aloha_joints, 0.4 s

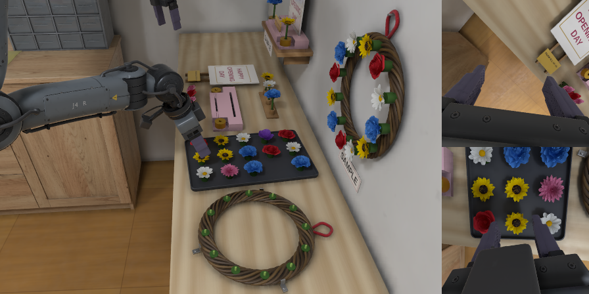R joints -24 14 -24 110 21 -61 12, 328 -188 70, 37 -3 -93, -8 -100 0, 54. L joints 35 64 -54 94 -66 -20 -58, 444 405 176, 14 -7 -99, 27 -96 11, 94. Torso joints 616. Base. Camera 74 -872 644, 33 71 -62, 91 -41 0
[0.615, 1.116, -0.937, 1.632, -1.161, -0.355, -1.005, 1.00, -0.426, 0.244, -0.420, 1.912, 0.361, -1.072, 0.213, 0.57, 0.616, 0.000, 0.000, 0.000]

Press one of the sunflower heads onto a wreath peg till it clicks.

[0.615, 1.116, -0.937, 1.632, -1.160, -0.355, -1.005, 1.00, -0.428, 0.237, -0.415, 1.898, 0.352, -1.057, 0.218, 0.57, 0.616, 0.000, 0.000, 0.000]
